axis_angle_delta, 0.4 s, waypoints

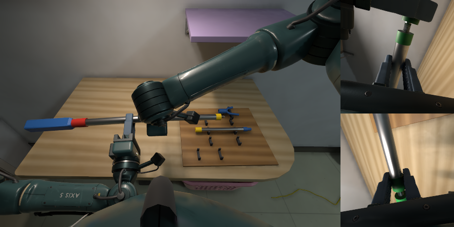R 436 14 174, 57 -1 -82, -82 0 -57, 23. L 430 100 177, 98 2 17, 17 -2 -98, 21. Base. Head -3 46. Camera 110 -4 529, 70 -4 -72, -5 -100 0

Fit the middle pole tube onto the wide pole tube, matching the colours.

right position: -0.1 -1.0 0.1; rotation: 0.84 0.08 0.53 1.0; gripper: 0.0
left position: 0.0 -0.5 0.0; rotation: 0.20 -0.16 -0.97 1.0; gripper: 0.0
base: 0.0 0.0 0.0
